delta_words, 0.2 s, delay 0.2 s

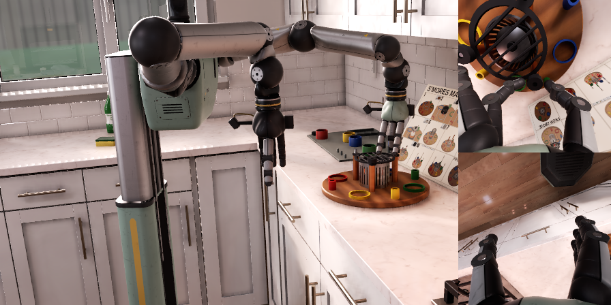R 75 381 1256, 0 100 0, 15 0 99, 126, tips 0 -75 145, 23 74 147, 0 74 147, -23 74 147. L 476 441 1607, 0 100 0, 49 0 87, 32, tips 0 25 145, 23 -102 129, 0 -24 146, -23 -103 129. Base. Camera 573, -2 26 97, 100 7 0

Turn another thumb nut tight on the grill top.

R right 0 tipaway 0t500500500i500500500m500500500r500500500 L right 1 ccw 52 close 1t500500500i500501500m500500500r500500500 B500500500
